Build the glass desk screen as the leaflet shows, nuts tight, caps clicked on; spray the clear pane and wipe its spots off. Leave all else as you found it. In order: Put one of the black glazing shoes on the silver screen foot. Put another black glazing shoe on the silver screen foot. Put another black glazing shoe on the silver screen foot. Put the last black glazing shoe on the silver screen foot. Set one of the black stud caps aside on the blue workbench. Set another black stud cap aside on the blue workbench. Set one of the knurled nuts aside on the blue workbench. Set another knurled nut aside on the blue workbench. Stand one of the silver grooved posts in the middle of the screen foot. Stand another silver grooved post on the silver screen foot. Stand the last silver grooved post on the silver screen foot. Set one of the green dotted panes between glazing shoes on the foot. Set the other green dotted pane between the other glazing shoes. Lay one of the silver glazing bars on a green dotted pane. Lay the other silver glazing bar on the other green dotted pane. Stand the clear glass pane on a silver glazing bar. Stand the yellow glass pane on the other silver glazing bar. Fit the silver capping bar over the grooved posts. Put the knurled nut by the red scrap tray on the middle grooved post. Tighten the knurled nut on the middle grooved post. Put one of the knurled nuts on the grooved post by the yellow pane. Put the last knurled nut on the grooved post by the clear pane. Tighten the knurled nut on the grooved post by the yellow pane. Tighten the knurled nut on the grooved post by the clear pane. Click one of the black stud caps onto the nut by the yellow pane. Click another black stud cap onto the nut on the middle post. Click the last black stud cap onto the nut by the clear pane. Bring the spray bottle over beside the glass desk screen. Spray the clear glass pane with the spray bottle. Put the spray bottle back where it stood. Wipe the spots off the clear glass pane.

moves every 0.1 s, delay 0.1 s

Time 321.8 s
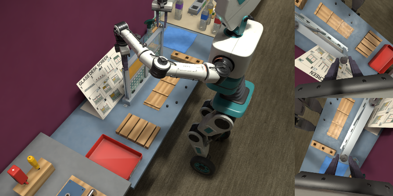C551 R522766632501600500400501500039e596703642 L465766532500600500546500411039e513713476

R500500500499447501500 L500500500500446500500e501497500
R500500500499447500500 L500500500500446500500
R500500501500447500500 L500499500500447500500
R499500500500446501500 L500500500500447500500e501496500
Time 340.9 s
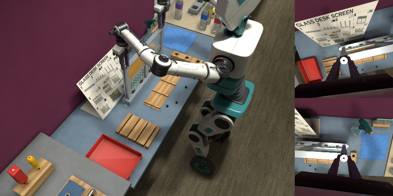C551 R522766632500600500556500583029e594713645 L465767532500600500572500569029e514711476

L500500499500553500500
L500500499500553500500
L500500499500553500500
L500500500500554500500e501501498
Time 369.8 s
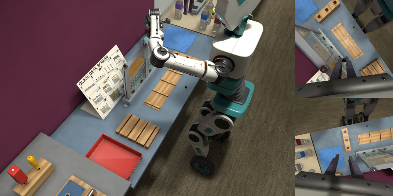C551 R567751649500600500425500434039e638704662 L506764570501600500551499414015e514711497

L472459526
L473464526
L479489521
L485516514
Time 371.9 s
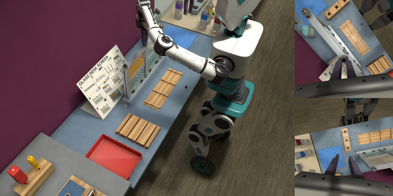C551 R567750649500600500425500434039e638704662 L493762582499600500551500414015e518711513

L500508500
hold
L499500500
hold
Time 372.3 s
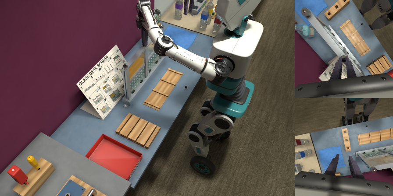C551 R567751649500600500425500434039e638704662 L493763582500600500551500414015e518711513

hold
L500500500
hold
hold
R500504495 L500500500500500500511
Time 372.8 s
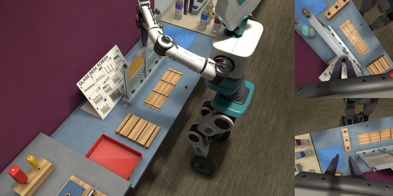C551 R567751649500600500425500434039e638704662 L493763582500600500551500414015e518711513

R500510488500501500500 L500499500
R500519478 L500494500
R500527469500502500500 L500485499
R500532462500503500500 L500473498
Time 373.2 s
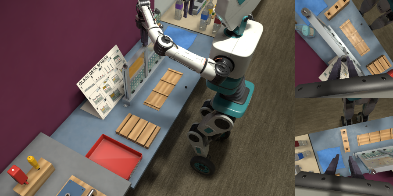C551 R567755643500600500424500435039e637705663 L493762582500600500551500414026e518711513

R500534459500503500500 L500464493
R499535458499502500500 L502470476
R499535458499502500500e481501497 L502481459e490489457
R499536457499503500500 L502493449e490489445
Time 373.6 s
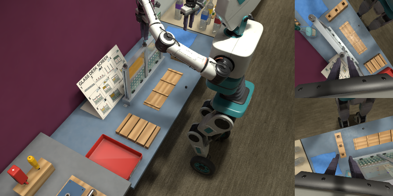C551 R566772624500600500421500438039e630707662 L494748575500600500551500414026e518704505

R500536457500503500500 L503501446e493494442
R500535458499503500500 L504505446e495502443
R500535458 L503505446e497507446
R500535458499502501500 L503505446e503504447
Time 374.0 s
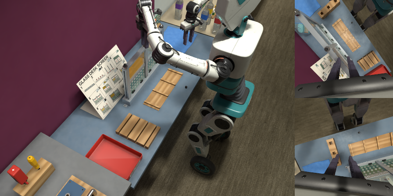C551 R566787605500600500419500442039e616709658 L495748552499600500551501414026e516704480

R500535458500503501500 L503505446e508502449
R499535458500503500500 L503505450e510504454
R499536458499503500500 L503504456
R499535458 L502503468
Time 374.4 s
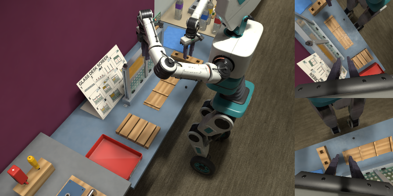C551 R566803587500600500416501445039e597713648 L496750529499600501551501414026e520706459

R500535459500502501500 L501502481
R500537461500503501500 L500501491
R499540464499503500500
R499542475
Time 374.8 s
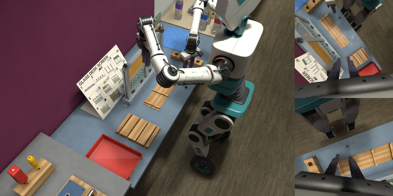C551 R566817571500600501415500448039e585721637 L496751522500600500551500414026e521707455

R500541487e487525482
R500531495
R500519499
R500509501
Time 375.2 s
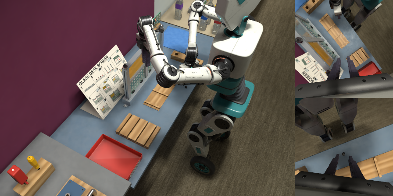C551 R566835563500600500414500449039e578733629 L496751522500600500551500414026e521707455

hold
R500500500
hold
R500500500
R500504500
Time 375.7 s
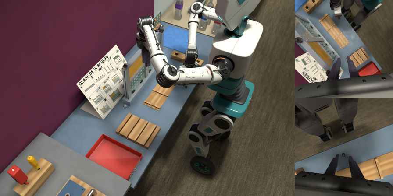C551 R566836564500600500414500449039e578733629 L496751522500600500551500414026e521707455

R500510500
R500517500
R500521500
R501518500
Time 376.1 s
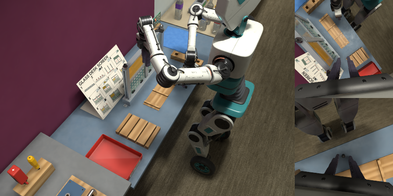C551 R566843563500600500414500449039e578738628 L496751522500600500551500414026e521707455

R500512500
R500506500
R500502500
hold
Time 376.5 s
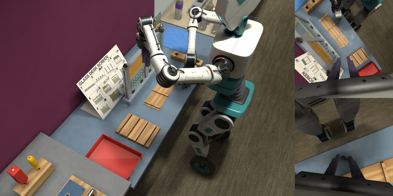C551 R566847564500600500414500449039e578740627 L496751522500600500551500414026e521707455

R500500500501500500461
hold
hold
hold
hold
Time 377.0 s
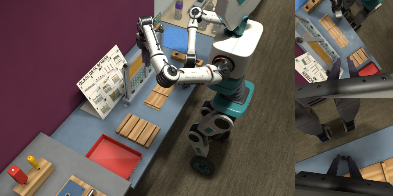C551 R566847564500600501414500449021e578740626 L496751522500600500551500414026e521707455

hold
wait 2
R500494500
R500486500
R500473501
